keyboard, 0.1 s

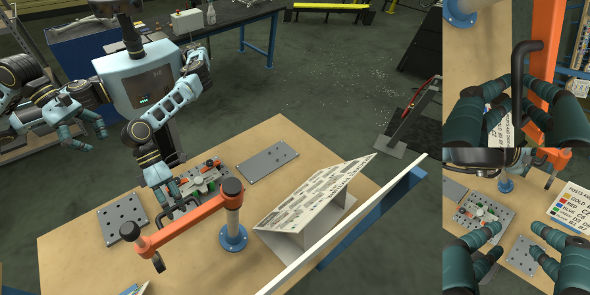R -369 421 418, 51 82 -26, -44 0 -90, 36, tips 19 -26 131, 19 26 131, -19 26 131, -19 -26 131. L -150 541 273, 39 71 -59, 39 -71 -59, 5, tips 18 13 131, 19 -9 132, -19 -9 131, -19 11 132. Base. Camera 862, -4 74 67, 100 5 0

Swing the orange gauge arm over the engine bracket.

R> x1 L> x5 thumb 0 -12 -6 index 0 15 -10 middle 0 13 -9 ring 0 -16 -9
